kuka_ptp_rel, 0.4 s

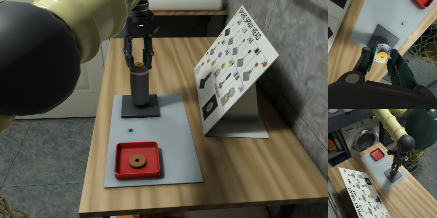R joints 120 5 82 87 -60 -87 -27, 643 242 173, 0 1 -100, -96 -28 -1, 38. Torso joints 424. Camera 644 -502 540, 8 80 -59, 100 -9 2

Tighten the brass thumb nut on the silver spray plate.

PTP_REL {A1 -4.45, A2 0.20, A3 5.43, A4 -0.33, A5 -4.32, A6 -4.51, A7 -43.70}
